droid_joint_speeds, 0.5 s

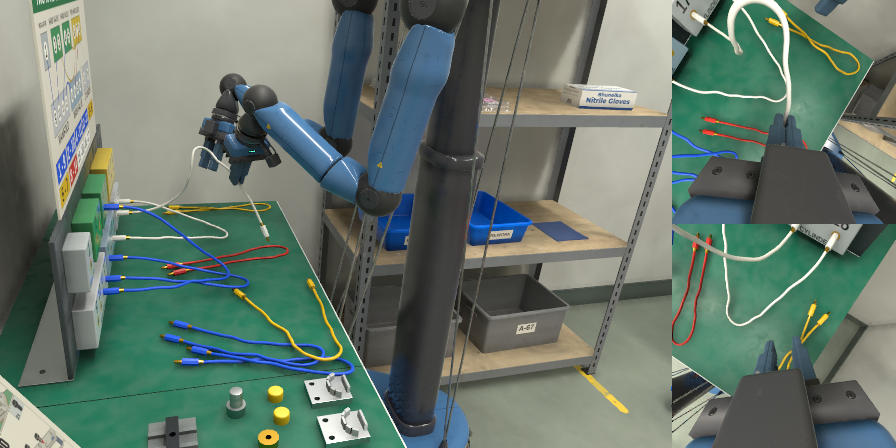R joints 35 -2 118 27 -108 -66, 423 -334 146, 34 30 -89, 67 -74 0, 24. L joints -43 4 118 11 -97 -21, 372 -119 181, 17 -42 -89, -93 -37 0, 5. Torso joints 737. Base. Camera 528 1146 613, -29 -87 -39, -96 28 7

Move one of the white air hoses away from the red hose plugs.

[0.00, 0.00, 0.00, 0.00, 0.00, 0.00, 0.74, -0.11, 0.17, -0.37, -0.11, -0.27, -0.36, 1.00, 0.000, 0.000, 0.000, 0.000]
